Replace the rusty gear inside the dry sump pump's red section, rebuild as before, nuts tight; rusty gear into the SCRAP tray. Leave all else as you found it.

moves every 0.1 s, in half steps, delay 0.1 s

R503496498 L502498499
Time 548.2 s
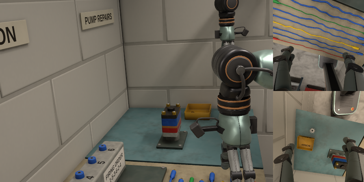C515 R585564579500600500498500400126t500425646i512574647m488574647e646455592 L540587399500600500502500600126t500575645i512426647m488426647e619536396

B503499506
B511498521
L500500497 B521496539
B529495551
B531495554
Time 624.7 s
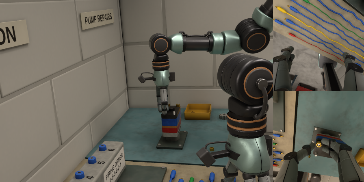C515 R515592533500600500510500600016t500483645i512516647m488516647e595533536 L538587374500600500482500598126t500575645i512426647m488426647e616536388

R502498499501588502500
R502500499502558499500
R502500499500530500500
R502500499500510500500
hold
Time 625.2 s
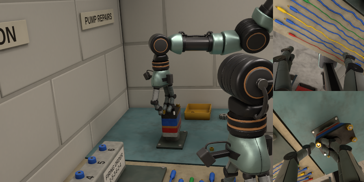C515 R515592533500600500570500571016t500483645i512516647m488516647e595533535 L538587374500600500482500598126t500575645i512426647m488426647e616536388

hold
R502496499
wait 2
R502498499500498500500t500505500i500495500m500495500
R502498499500494500500
R502498499501494502500t500505500i500495500m500495500
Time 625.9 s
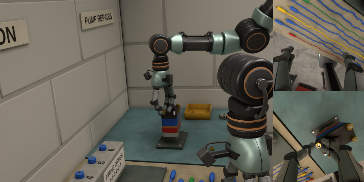C515 R515592533500600500570500572014t500484645i512515647m488515647e595533535 L538587374500600500482500598126t500575645i512426647m488426647e616536388

R504498500501496502500t500500499i500495500m500494500
R504498500500496500500t500499500i500495500m500495500
R504498500500490500500i500495500m500494500
R502496499500464500500t500501499i500499499m500499499
R502498499500432500500t500505498i500497498m500497498
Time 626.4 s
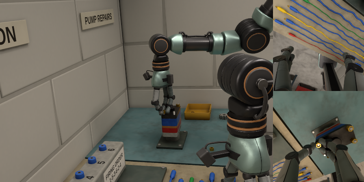C515 R515592533500600500565500576006t500485646i512508647m488507647e595533535 L538587374500600500482500598126t500575645i512426647m488426647e616536388

R504498498500406500500t500509496i500495497m500496497
R504496498500392500500t500509497i500494498m500495498
R504496498500388500500t500509497i500494498m500495498
R504496500500388500500t500509497i500492497m500495498
R504496500500388500500t500510496i500491496m500494497
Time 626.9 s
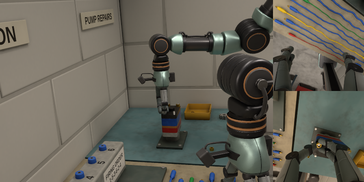C515 R515592532500600500486500599002t500488645i512508646m488505646e595533535 L538587374500600500482500598126t500575645i512426647m488426647e616536388

R503496501500386500500t500510495m500493497
R503496501500386500500t500511495i500490495
R503496501500384500500
R502496499500384500500
R502496499500388500500
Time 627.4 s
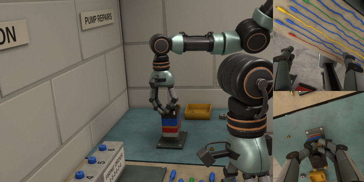C515 R515592533500600500407500536000t500488645i512507646m488505645e596533536 L538587374500600500482500598126t500575645i512426647m488426647e616536388

R502496499500388500500
R502496499500384500500t500510496i500491497m500494498
R504496498500384500500t500511495i500490496m500493497
R504496498500386500500
R504496498500388500500m500493497
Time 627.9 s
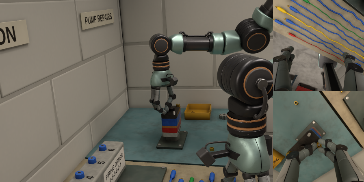C515 R515592533500600500423500436000t500488645i512507646m488505646e596533536 L538587374500600500482500598126t500575645i512426647m488426647e616536388

R504496498500388500500
R504496498500386500500
R504494498500388500500
R504492498502398499500
R504494498502414499500
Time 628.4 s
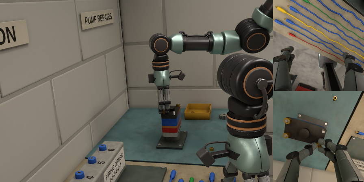C515 R515592533500600500517500401000t500488645i512507646m488505646e595533536 L538587374500600500482500598126t500575645i512426647m488426647e616536388

R504496498500448500500
hold
Rt500508497i500494497m500496499
Ri500493497
R504494498t500510496i500491497m500494498
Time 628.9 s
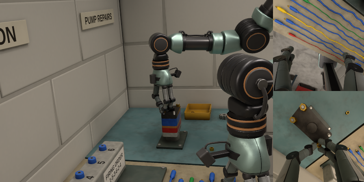C515 R515591533500600500555500417000t500488645i512507646m488505646e595533536 L538587374500600500482500598126t500575645i512426647m488426647e616536388

R504484498t500512495i500490496m500493497
R504472498
R511466495500506500500t500510496i500492496m500495498
R522472490500514500500t500507497i500493497m500496498
R544490481500532500500
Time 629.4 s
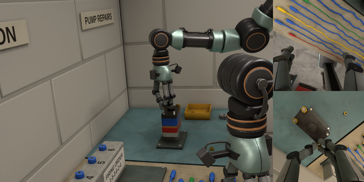C515 R516587533500600500554500416000t500489645i512507647m488505646e596533537 L538587374500600500482500598126t500575645i512426647m488426647e616536388

R565512474500550500500
R581540467500566500500
R588564462500576500500
R586578462500578500500t500508496
R572580469500568500500t500510496i500491496m500494498
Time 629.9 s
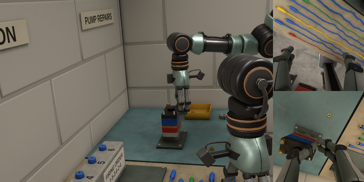C515 R536596524500600500500500400001t500488645i512507647m488505646e617541536 L538587374500600500482500598126t500575645i512426647m488426647e616536388

R551586478500548500500t500511495i500490495m500493497
R531590486500530500500t500507497i500493496m500496498
R515582495
R506564499498504501500t500509496i500492496m500495498
R502538499t500510495i500491496m500494497
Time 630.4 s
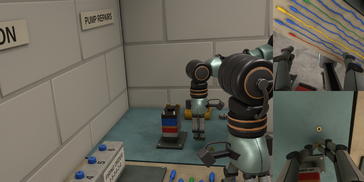C515 R545617520500600501467501405001t500488645i512507646m488505646e623544530 L538587374500600500482500598126t500575645i512426647m488426647e616536388

R502522499t500509496i500492497m500495498
R502508499t500507497i500493497m500496498
hold
hold
hold
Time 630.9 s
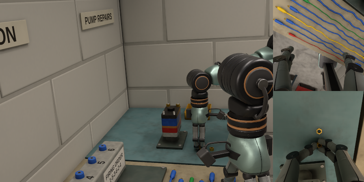C515 R545623520500600500467500406001t500489645i512507646m488506646e622544529 L538587374500600500482500598126t500575645i512426647m488426647e616536388

hold
hold
R501498502
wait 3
Rt500504498i500496498m500498499
R500498500500498500500t500501500i500499500m500499500
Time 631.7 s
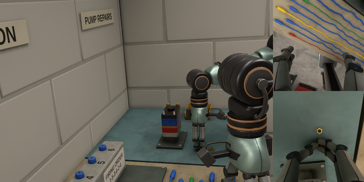C515 R545623520500600500467500405001t500489645i512507646m488506646e622544529 L538587374500600500482500598126t500575645i512426647m488426647e616536388

Rt500499500i500501500m500502500
R502494499500502500500t500497500i500503500m500503500
R502484499t500496500i500504500m500504500
R503472501500502500500t500495500i500507500m500508500
R501458502500512500500m500508500
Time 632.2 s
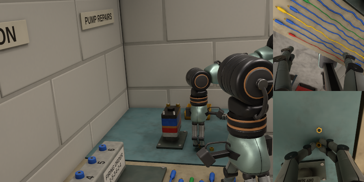C515 R545621520500600500467500406009t500484645i512511647m488509646e622544529 L538587374500600500482500598126t500575645i512426647m488426647e616536388

R500450504500530500500t500499500
R497450508500556500500
R492454512500576500500
R489450516500594500500
R488446518500606500500
